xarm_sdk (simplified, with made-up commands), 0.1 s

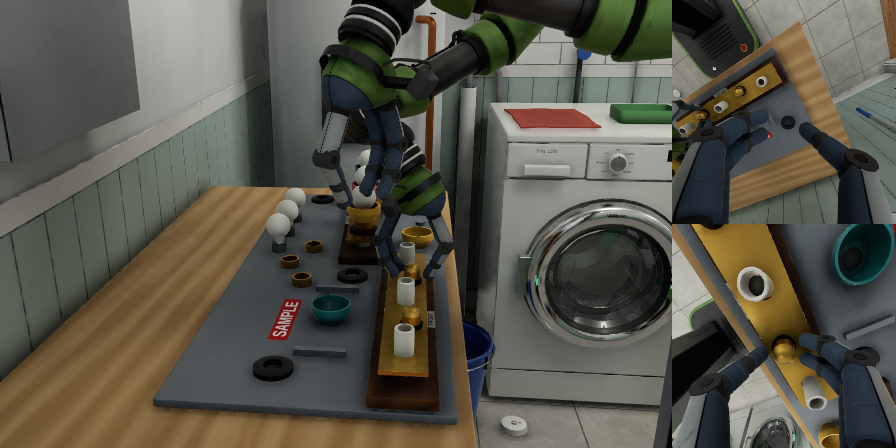R 382 39 77, 0 1 -100, 94 -34 0, 33, tips 0 -26 145, 12 25 147, -12 24 147. L 437 287 271, 0 0 -100, 57 82 0, 33, tips 0 25 145, 12 -25 147, -12 -25 147. Base. Camera 373 971 470, 12 -94 -33, -99 -13 -1
right.set_servo_cartesian([381.9, 38.8, 77.4, -179.9, -0.5, 70.0])
right.set_gripper_position(225)
right.move_thumb(0.0, -26.0, 145.5)
right.move_index(11.5, 24.5, 146.8)
right.move_middle(-11.5, 24.4, 146.6)
left.set_servo_cartesian([436.9, 286.8, 270.7, 180.0, 0.1, 145.4])
left.set_gripper_position(221)
left.move_thumb(0.0, 25.3, 145.3)
left.move_index(11.5, -24.7, 146.7)
left.move_middle(-11.5, -24.5, 146.8)
base.move(0.0, 0.0, 0.0)

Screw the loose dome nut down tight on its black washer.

right.set_servo_cartesian([382.2, 38.2, 78.8, -180.0, 0.0, 101.5])
right.set_gripper_position(228)
right.move_thumb(0.0, -25.9, 145.5)
right.move_index(11.5, 24.9, 146.7)
right.move_middle(-11.5, 24.4, 146.5)
left.set_servo_cartesian([437.0, 286.9, 270.6, 180.0, 0.1, 145.4])
left.set_gripper_position(223)
left.move_thumb(0.0, 24.8, 145.6)
left.move_index(11.5, -24.9, 146.7)
left.move_middle(-11.5, -24.3, 146.8)
